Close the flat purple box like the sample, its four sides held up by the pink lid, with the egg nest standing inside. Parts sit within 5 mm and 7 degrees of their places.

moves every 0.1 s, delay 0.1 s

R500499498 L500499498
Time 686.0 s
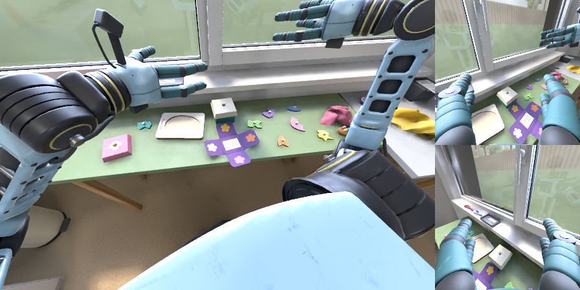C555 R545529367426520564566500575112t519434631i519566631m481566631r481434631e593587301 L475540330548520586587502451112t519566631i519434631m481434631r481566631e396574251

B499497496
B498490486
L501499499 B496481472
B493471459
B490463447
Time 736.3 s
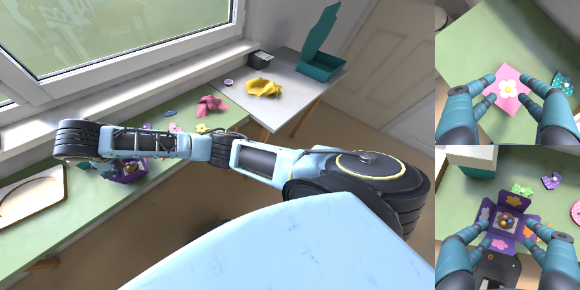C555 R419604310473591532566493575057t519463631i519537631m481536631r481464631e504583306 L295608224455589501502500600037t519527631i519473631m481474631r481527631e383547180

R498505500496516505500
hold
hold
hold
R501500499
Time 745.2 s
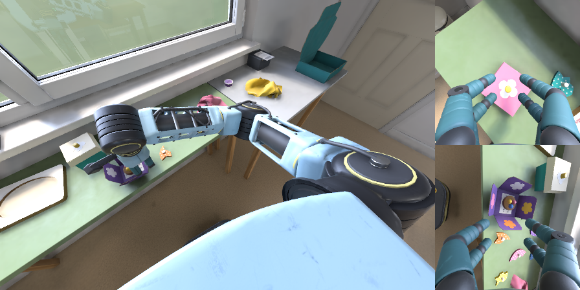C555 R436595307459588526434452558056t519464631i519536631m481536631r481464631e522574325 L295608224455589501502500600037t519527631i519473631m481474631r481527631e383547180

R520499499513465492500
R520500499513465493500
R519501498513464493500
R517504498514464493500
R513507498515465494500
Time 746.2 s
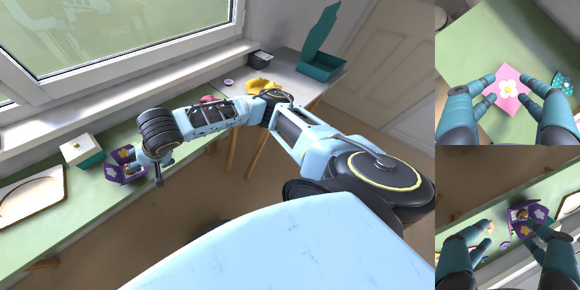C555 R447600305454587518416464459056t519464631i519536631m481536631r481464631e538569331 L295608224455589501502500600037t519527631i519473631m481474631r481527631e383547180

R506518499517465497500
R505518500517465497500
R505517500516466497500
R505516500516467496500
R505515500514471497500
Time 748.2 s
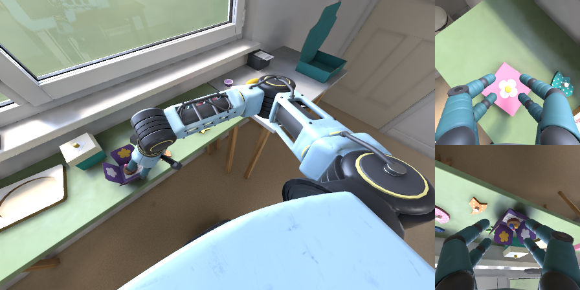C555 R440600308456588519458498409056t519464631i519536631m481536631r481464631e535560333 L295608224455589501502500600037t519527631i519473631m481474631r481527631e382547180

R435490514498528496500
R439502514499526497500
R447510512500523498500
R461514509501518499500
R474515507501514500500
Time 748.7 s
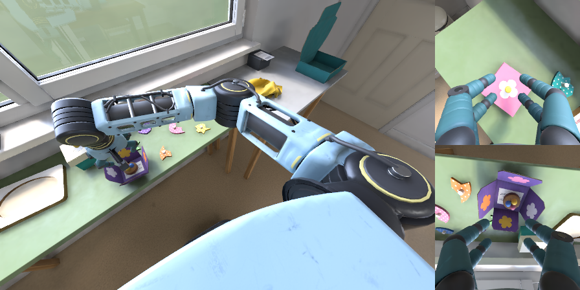C555 R417599314471591529428500430056t519464631i519536631m481536631r481464631e508556321 L295608224455589501502500600037t519527631i519473631m481474631r481527631e383547180

R487512504
R494507502
hold
hold
hold
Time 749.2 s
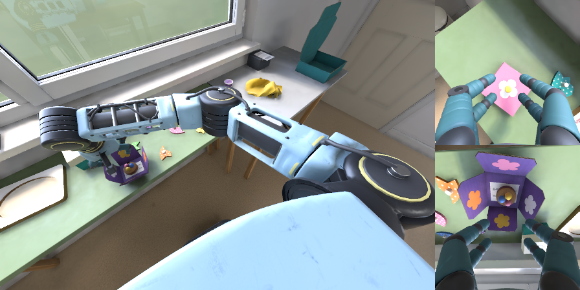C555 R412602315474591532422500437056t519464631i519536631m481536631r481464631e501557315 L295608224455589501502500600037t519527631i519473631m481474631r481527631e383547180

hold
R502510500
R502520500e500506499
R502530500
R501534500
R502535499
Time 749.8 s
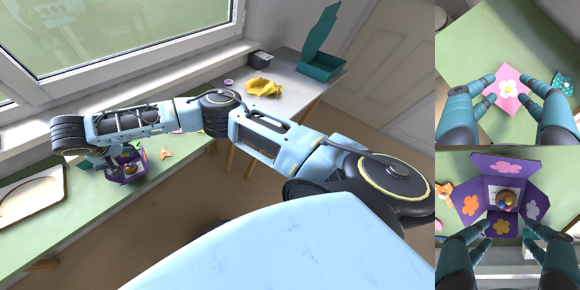C555 R412608315474591533422500437056t519464631i519536631m481536631r481464631e501558315 L295608224455589501502500600037t519527631i519473631m481474631r481527631e383547180

R502534499
R502529499
R502523500
R501518500
R501515499
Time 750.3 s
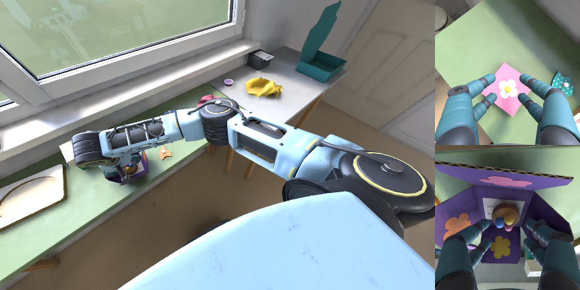C555 R412621315474591533422500437056t519464631i519536631m481536631r481464631e501564314 L295608224455589501502500600037t519527631i519473631m481474631r481527631e383547180

R501510499
hold
hold
hold
hold
Rt500505500i500495500m500495500r500505500
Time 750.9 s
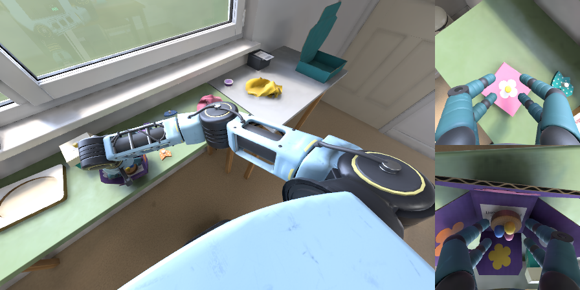C555 R412624315474591533422500437056t519464631i519536631m481536631r481464631e501566313 L295608224455589501502500600037t519527631i519473631m481474631r481527631e383547180

hold
Rt500505500i500495500m500495500r500505500
Rt500504500i500495500m500495500r500505500
Rt500504499i500495499m500495499r500505499
Rt500508498i500489498m500489498r500511498
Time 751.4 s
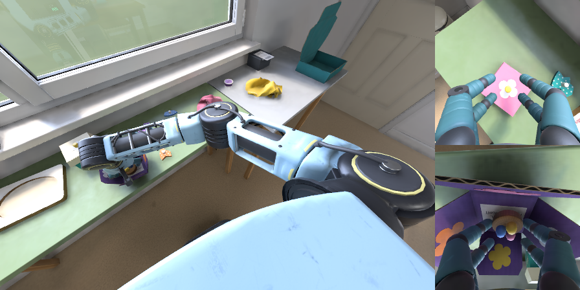C555 R412624315474591533422500437046t519469631i519531631m481531631r481469631e501566313 L295608224455589501502500600037t519527631i519473631m481474631r481527631e383547180

Rt500511497i500483496m500484496r500516496
Ri500482496
R502498500t500510498i500483496m500491498r500508498
R502496500t500508499i500487498m500501501r500499501
R504495501t500506499i500490498m500506502r500495502
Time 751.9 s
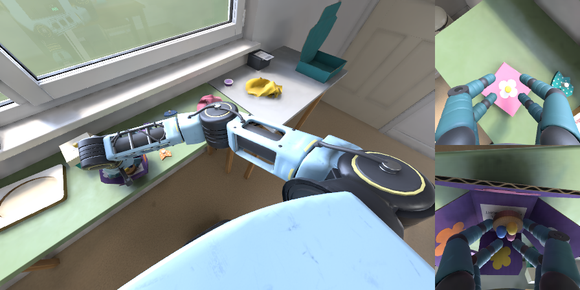C555 R412624315474591533422500437042t519471630i519530631m481515627r481485627e501566313 L295608224455589501502500600037t519527631i519473631m481474631r481527631e383547180

R505496501t500504500i500492499m500508503r500493503
R506498501i500494499m500507502r500493502
Rt500503500i500495499m500506501r500494501
Rr500495501
Rt500503500i500496500m500503501
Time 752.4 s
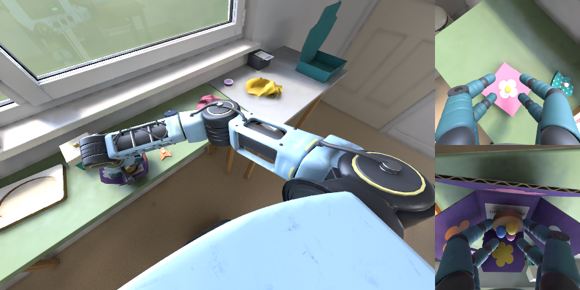C555 R413623316474591533422500437044t519471631i519530631m481524630r481476630e502566314 L295608224455589501502500600037t519527631i519473631m481474631r481527631e383547180

Rm500502501r500497501
Rm500502500r500498500
Rt500502500i500496499
R502499500
R503500501m500501500r500499500
R503501501
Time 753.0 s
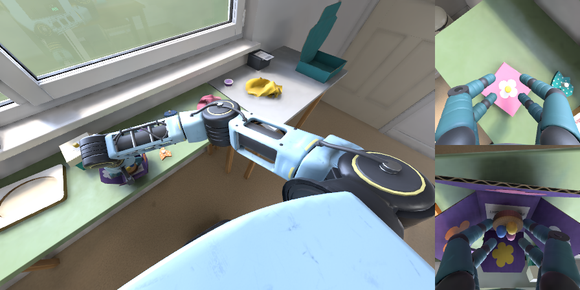C555 R413623316474591533422500437044t519470632i519531631m481527631r481473631e502566314 L295608224455589501502500600037t519527631i519473631m481474631r481527631e383547180

R502502500
Rt500503499i500495499m500499500r500501500
R501501500
Rt500504499r500502500
Ri500494499m500498499
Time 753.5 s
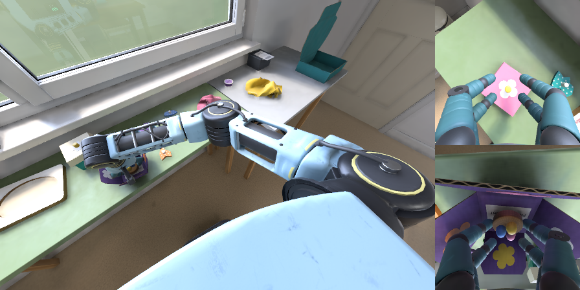C555 R413624316474591533422500437044t519470631i519531631m481527631r481473631e503566314 L295608224455589501502500600037t519527631i519473631m481474631r481527631e383547180

Ri500493499r500502499
Rm500498500
Ri500494500m500500501
Rr500499500
Rt500502500i500497500m500501500
Rt500499500i500500499m500500499r500500501
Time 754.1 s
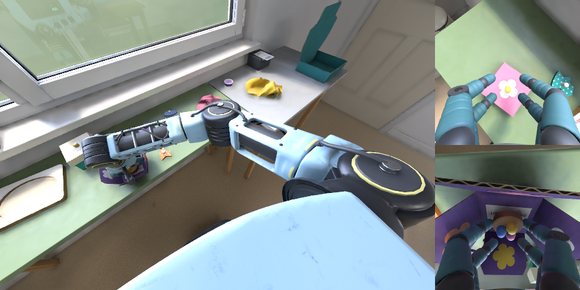C555 R413624316474591533422500437044t519470631i519531632m481525631r481475630e503566314 L295608224455589501502500600037t519527631i519473631m481474631r481527631e383547180

Rt500498500i500502499m500502499r500498500
Rt500496500i500504500m500504500r500496500
Rt500493500i500507500m500509500r500490500
Rt500495500i500505500m500509501
Ri500502500r500493501
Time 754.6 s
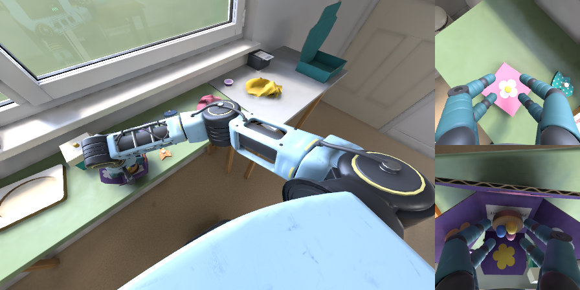C555 R413624316474591533422500437054t519465631i519535631m481531630r481469630e503566314 L295608224455589501502500600037t519527631i519473631m481474631r481527631e383547180

hold
Rm500502500
Rr500499500
Rm500501500
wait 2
R501492499
R502484499
R502476499
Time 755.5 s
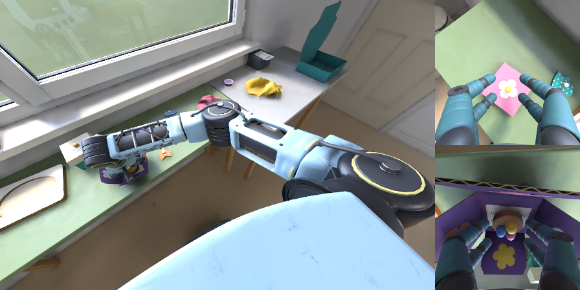C555 R413624316474591533422500437057t519464631i519536631m481536631r481464631e503566314 L295608224455589501502500600037t519527631i519473631m481474631r481527631e383547180

R502471499
R502462499
R505455497500499500500e501478506
R517457494500494501500e514479516
R533464489500487502500
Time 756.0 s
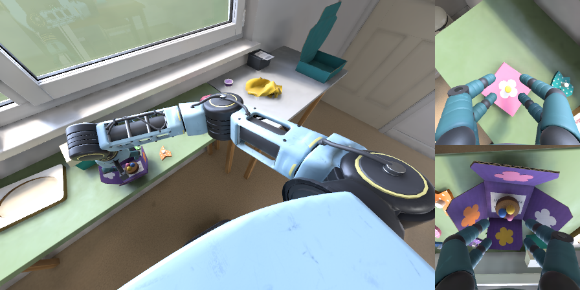C555 R414611316473591532422500437057t519464631i519536631m481536631r481464631e503561316 L295608224455589501502500600037t519527631i519473631m481474631r481527631e383547180

R551477486501478503500
R565488482502471503500
R571500481502467504500
R569508480503467505500
R558517483503470505500
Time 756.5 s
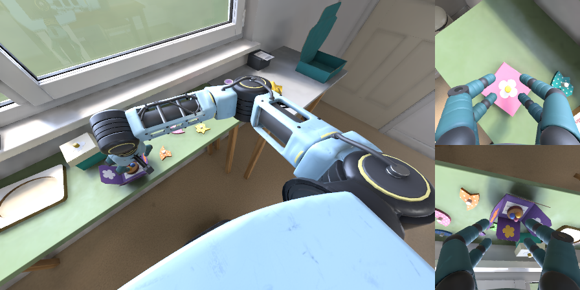C555 R432602310461589525443498418057t519464631i519536631m481536631r481464631e522558329 L295608224455589501502500600037t519527631i519473631m481474631r481527631e383547180

R545524486503474504500
R531526490502480503500
R520523493502485502500
R512515496501491501500
hold
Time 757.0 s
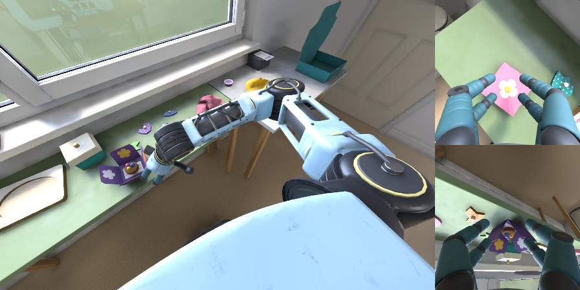C555 R448610305449585513474500403057t519464631i519536631m481536631r481464631e544563333 L295608224455589501502500600037t519527631i519473631m481474631r481527631e382547180

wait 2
R501500500
hold
L499503500t500497499i500505499m500504499r500495499
L495511500t500487496i500520494m500519494r500481494
L493518500t500496499i500507498m500507498r500493498
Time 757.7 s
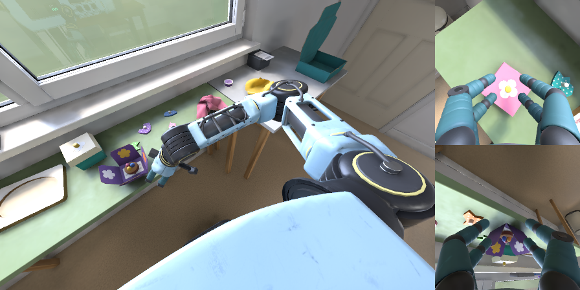C555 R449612305449585512478500402057t519464631i519536631m481536631r481464631e546564333 L295609224455589501502500600036t519526631i519474631m481474631r481526631e382548181

L493521500t500486496i500522492m500521492r500479492
L496520499t500503503i500493503m500494503r500507503
L499518499t500504502i500492503
L500513499m500488505
Lr500506502
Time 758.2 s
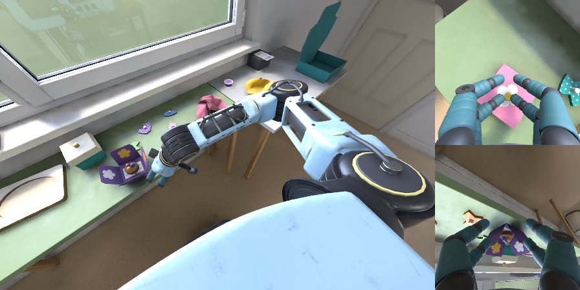C555 R449612305449585512478500402057t519464631i519536631m481536631r481464631e546564333 L292616224455589501502500600018t519519630i519484629m481485629r481516629e381552184

hold
hold
hold
Rt500505500i500495500m500495500r500505500 Lt500496500i500504500m500505500r500495500
hold
Rt500505500i500495500m500495500r500505500 Lt500496500i500504500m500505500r500495500
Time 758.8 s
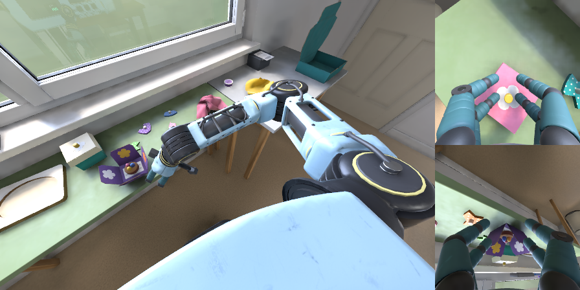C555 R449612305449585512478500402053t519466631i519535631m481534631r481466631e546564333 L292619224455589501502500600024t519520631i519480631m481480631r481520631e381553184

Ri500497500m500497500r500503500 Lt500496500i500504500m500505500r500495500
Rt500506499i500491499m500491499r500509499 Lt500496500i500504500m500505500r500495500
Rt500502500i500497500m500497500r500503500 Lt500496500i500504500m500505500r500495500
Rt499500500i500500499m500500501r500499500 Lt500496500i500504500m500505500r500495500
Rt500498500i500503500m500503500r500497500 Lt500496500i500504500m500500499r500500499
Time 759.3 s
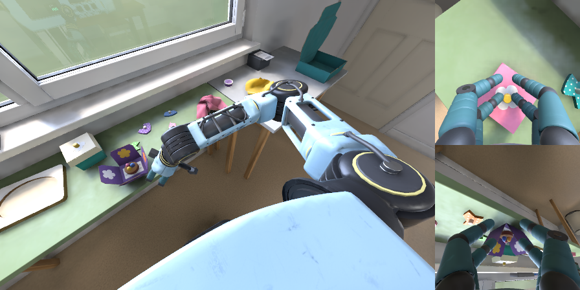C555 R449612305449585512478500402040t519472631i519527631m481527631r481473631e546564333 L292618224455589501502500600013t519514631i519485631m481486632r481514631e381553184

Lt500496500i500504500m500500499r500500499
Lt500496500i500504500
Lt500496500i500504500
Lt500496500i500504500
Lt500496500i500502500r500500501
Lt500499499i500502499m500503499r500497499
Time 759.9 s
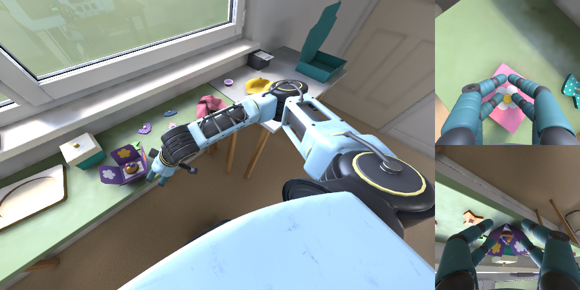C555 R449612305449585512478500402044t519470631i519530631m481530631r481470631e546564333 L292618224455589501502500600000t519507631i519492631m481485631r481515631e381553184

Lt500497498i500506497m500508497r500492497
Lt500496497i500508496m500510496r500490496
Li500508496m500510496r500490496
Lt500499500i500503499m500504499r500496499
Lm500504499
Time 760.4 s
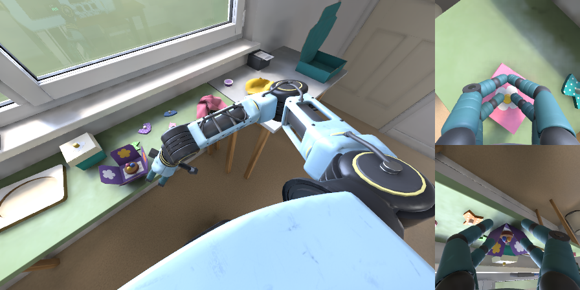C555 R449612305449585512478500402044t519470631i519530631m481530631r481470631e546564333 L292618224455589501502500600000t519506630i519493630m481487631r481513631e381553184

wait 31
L502497500
L502487500500501500500
L502475500500502500500
L504458501499506498500
L507444504498511495500
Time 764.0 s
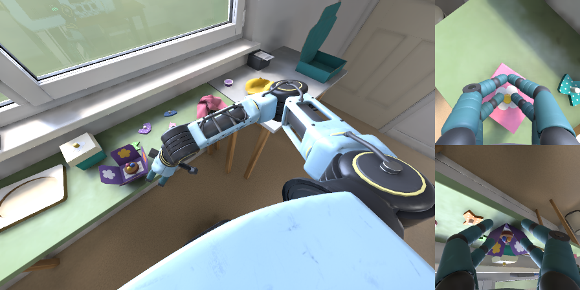C555 R449612305449585512478500402044t519470631i519530631m481530631r481470631e546564333 L292614224455589501503500600000t519507630i519493630m481487631r481514631e381552184

L513434510497518491500
L522433518496524488500
L536446529497529487500
L549463540497531487500
L558479548499531488500
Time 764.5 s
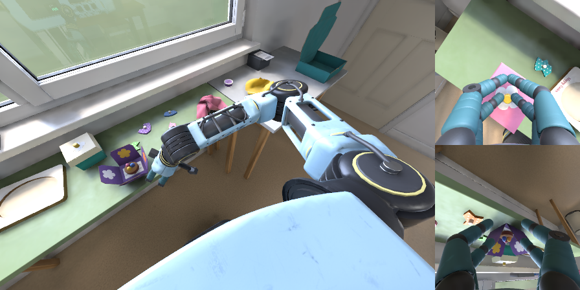C555 R449612305449585512478500402044t519470631i519530631m481530631r481470631e546564333 L300591231468594508530502595000t519507630i519493630m481487631r481514631e381549184

L563490552500531489500
L566496553501530489500
L567499554502530489500
L567500554503530490500
L566499555504530490500
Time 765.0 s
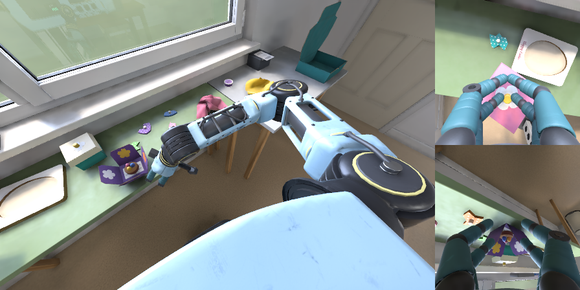C555 R449612305449585512478500402044t519470631i519530631m481530631r481470631e546564333 L325588252487598517566496575000t519507630i519493630m481487631r481514631e381549185

L567499555505530491500
L567499555506530491500
L567500555508530492500
L566500554509529492500
L566500554511529493500e496517529
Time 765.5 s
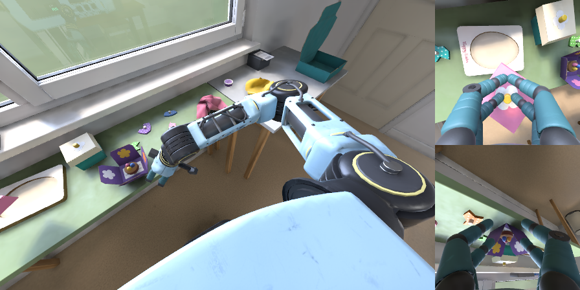C555 R449612304449585512478500402044t519470631i519530631m481530631r481470631e546564333 L350588274507597525589483542000t519507630i519493630m481487631r481514631e379555192

L567500555512529493500e497517533
L567500555513528494500
L567500555513528494500
L567500555514527495500
L565502553515527496500
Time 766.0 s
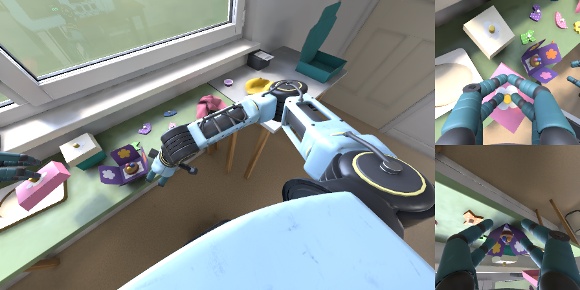C555 R449613304449585512478500402044t519470631i519530631m481530631r481470631e546564333 L376588295526591534596472502000t519507630i519493630m481487631r481514631e377562204

L560507549515525496500
L553512543515522496500
L542516533512518497500
L530517524510513498500
L519513514
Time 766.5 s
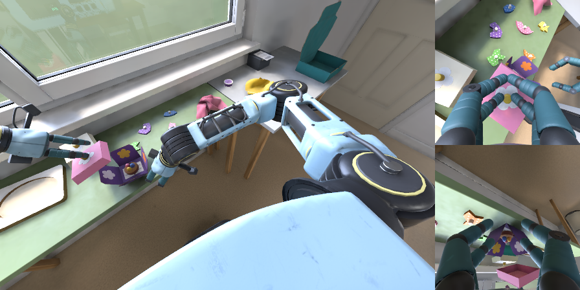C555 R449613304449585512478500402044t519470631i519530631m481530631r481470631e545564333 L397592313541583539590471467000t519507630i519493630m481487631r481514631e380570218

L510507506504504499500
hold
L502500500
hold
hold
R497507501 L502504501
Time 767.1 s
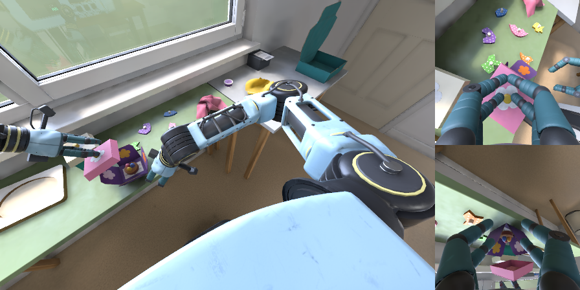C555 R449613304449585512478500402044t519470631i519530631m481530631r481470631e546564333 L400594315544580540588471461000t519507630i519493630m481487631r481514631e381573220

R492514503 L502509503499500499500
R488520505 L502513504499501499500
R486521505 L502514503
R486519504 L502513502
R487514504 L502511500
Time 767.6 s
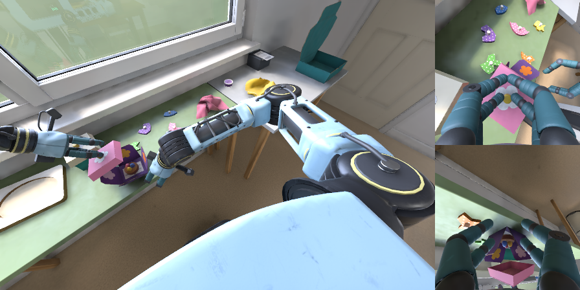C555 R445619306449585511478500402044t519470631i519530631m481530631r481470631e543566332 L401598317545580539587470461000t519507630i519493630m481487631r481514631e382574221

R488508502 L505506500
R489504502 L510502500
R488501502 L515499500499500501500
R487500502 L518498500498500501500
R486499502 L520498500498500501500
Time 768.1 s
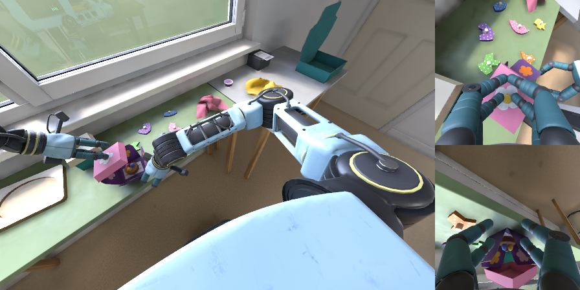C555 R440622307449585511478500402044t519470631i519530631m481530631r481470631e539568331 L404601317545581539587470461000t519507630i519493630m481487631r481514631e382575221

R485499502 L521498499498501501500
R485499503 L521498499498501501500
R486499502 L520498499498501501500
R488499502 L518498500498500501500m500503499r500497499
R490499501 L515498500
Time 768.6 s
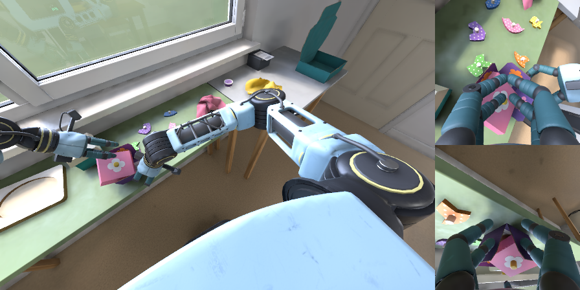C555 R434622308449585512478500402044t519470631i519530631m481530631r481470631e533569330 L411600317544582536587470461000t519507630i519493630m481490630r481510630e383575223

R494499501 L511499499500500503500t500498501i500503501m500501502r500498502
L509500499501500506500m500501502r500499502
L508501498502500510500m500501501r500498501
L509501498503500513500m500504500r500496500
L509501498503500515500t500495498i500506497m500504498r500496498
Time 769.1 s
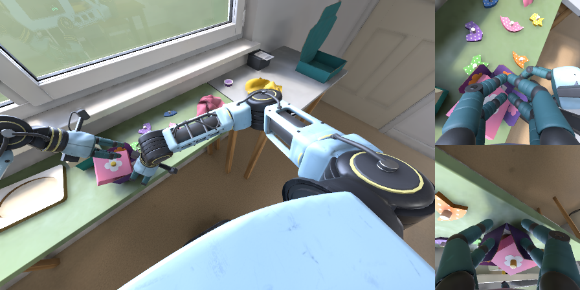C555 R432622309449585512478500402044t519470631i519530631m481530631r481470631e531569329 L415600317538585536589477461000t519506632i519493632m481492631r481508631e383575224

L509502498503500515500t500494498i500508497m500505498r500495498
L508502498503500514500
L507502498503500512500t500495498
R504500499 L504502499
R507500498 L502502500501500505500t500496498i500507497
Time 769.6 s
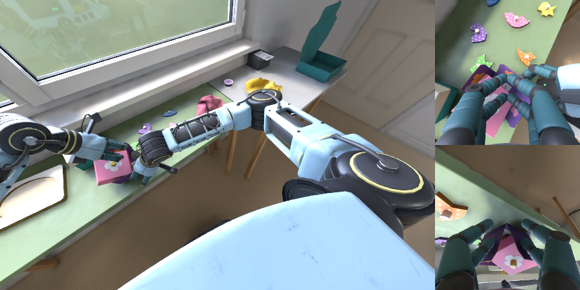C555 R432622309449585512478500402044t519470631i519530631m481530631r481470631e531569329 L417601316521589540592496461000t519505632i519493632m481493631r481506631e383574225

R512500497 L500502501
R516499496
R519499495 L499500501
R519499496 L500500501t500497498i500506497
R514500496
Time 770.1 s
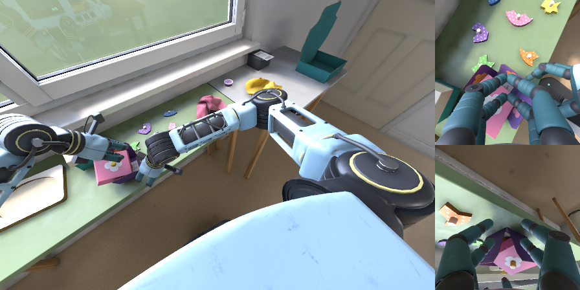C555 R437622307448585512478500402044t519470631i519530631m481530631r481470631e535569330 L417602317518590540592499461000t519506632i519493632m481493631r481506631e383574225

R508500498
hold
Lt500497498i500505497
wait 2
L500497498500498503500t500499499i500503498m500502499r500498499
L498494497501496507500t500507500i500494500m500495500r500505500
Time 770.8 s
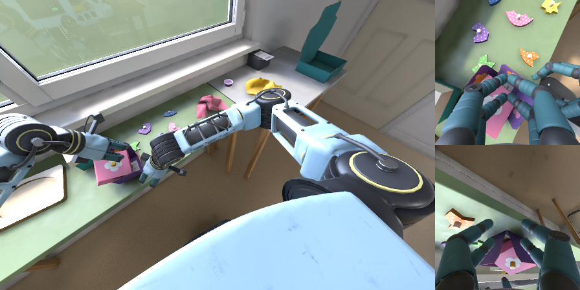C555 R439622307449585512478500402044t519470631i519530631m481530631r481470631e537569331 L417602317518590540592499461000t519506631i519494631m481493631r481506631e383574225

L496491496502492512500t500515500i500485500m500487500r500513500
L494490494502489517500t500517500i500482500m500485500r500515500
L491492491503486522500t500512500i500487500
L489495490504484525500t500505500
L490501490504484524500i500498500
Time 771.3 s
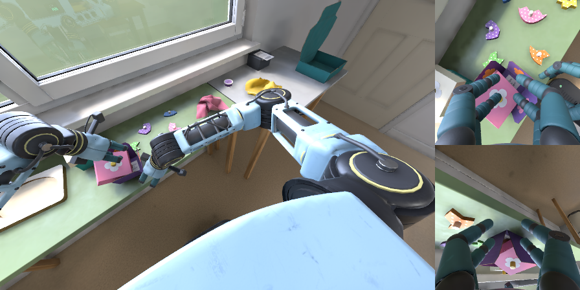C555 R439622307449585512478500402044t519470631i519530631m481530631r481470631e537569331 L414600315499590543595515471028t519523631i519479631m481480631r481519631e382572226

L492505492505486521500t500499500
L495507495504489517500
L498507497503493512500i500501500
L500505498502496508500
L501502498501498504500t500499500
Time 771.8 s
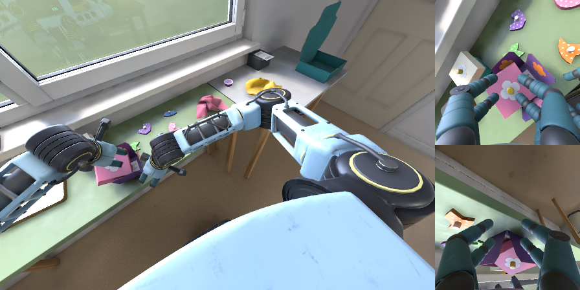C555 R439622307449585512478500402044t519470631i519530631m481530631r481470631e537569331 L410601313467583545590542489030t519523631i519477631m481478631r481522631e383573229

Li500501500
hold
hold
L499506502
L497512504
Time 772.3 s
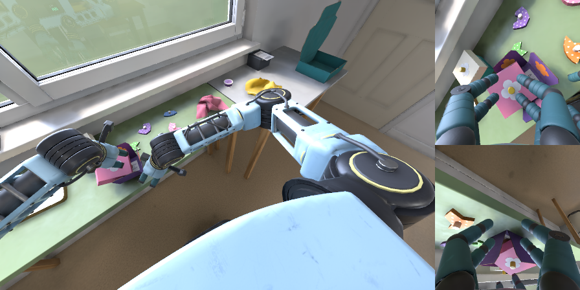C555 R439622307449585512478500402044t519470631i519530631m481530631r481470631e537569331 L410602312463581545589545491028t519522631i519478631m481478631r481522631e383573229

L497517504
L498517503
L499515501
L500513500
L500509500
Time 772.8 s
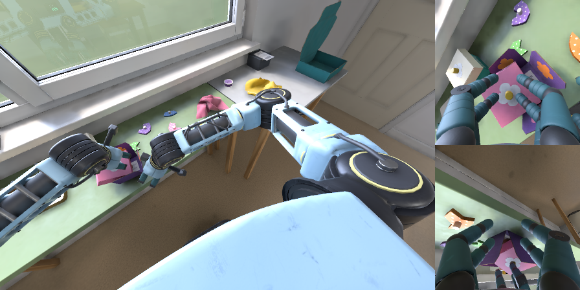C555 R439622307449585512478500402044t519470631i519530631m481530631r481470631e537569331 L409608314463581545589545491028t519522631i519478631m481478631r481522631e384575229

hold
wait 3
L501499499t500496500i500504500m500504500r500496500
hold
Lt500496500i500504500r500496500
Lt500496500i500504500m500504500r500496500
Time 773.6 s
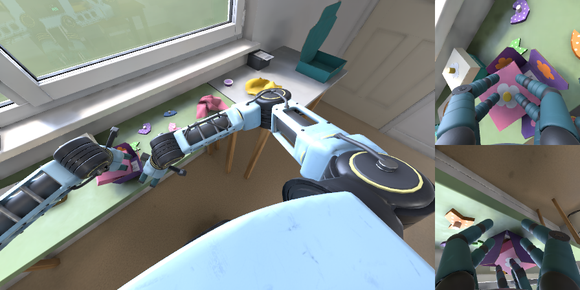C555 R439622307449585512478500402044t519470631i519530631m481530631r481470631e537569331 L409610314463581545589545491023t519519631i519480631m481480631r481520631e384575228

Lt500496500i500504500m500504500r500496500
Lt500496500i500504500r500496500
Lt500496500i500504500m500504500r500496500
Lt500496500i500504500m500504500r500496500
Lt500496500i500504500r500496500
Lt500496500i500504500m500499500r500501500
Lt500496500i500504500
